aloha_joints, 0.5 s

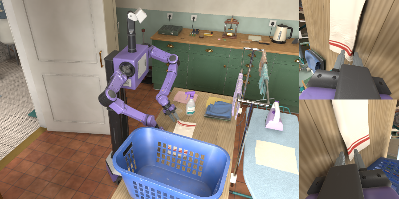R joints 55 90 80 118 -152 -36 -5, 430 -408 847, 58 -2 -81, 81 -4 58, 31. L joints 87 -13 51 87 -110 -77 53, 442 -110 848, 58 -2 -81, -81 3 -59, 28. Torso joints 842. Base. Camera 733 -1700 2032, -26 81 -53, 95 30 -1
[1.520, -0.227, 0.893, 1.526, -1.914, -1.336, 0.927, 0.30, 0.959, 1.571, 1.396, 2.063, -2.656, -0.622, -0.087, 0.33, 0.842, 0.000, 0.000, 0.000]

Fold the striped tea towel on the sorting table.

[1.718, -0.157, 1.001, 1.833, -1.783, -1.543, 1.087, 0.30, 1.037, 1.623, 1.487, 2.200, -2.237, -0.898, -0.020, 0.48, 0.841, 0.000, 0.000, 0.000]
